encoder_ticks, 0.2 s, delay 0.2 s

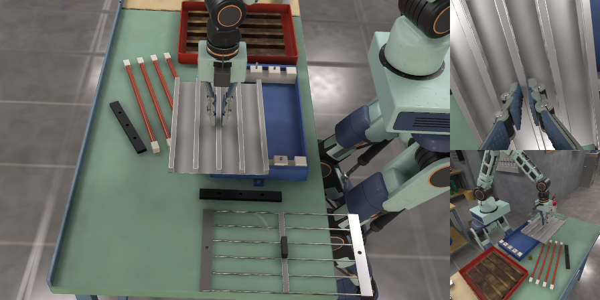R joints -24 28 -6 108 5 44 103, 473 155 114, 1 1 -100, -100 -4 -1, 11. Torso joints 329. Base. Camera 476 982 941, -2 -66 -75, -100 -2 4
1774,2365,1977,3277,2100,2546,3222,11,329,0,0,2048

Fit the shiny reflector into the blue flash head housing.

1832,2253,1955,3473,2100,2466,3148,0,329,0,0,2048
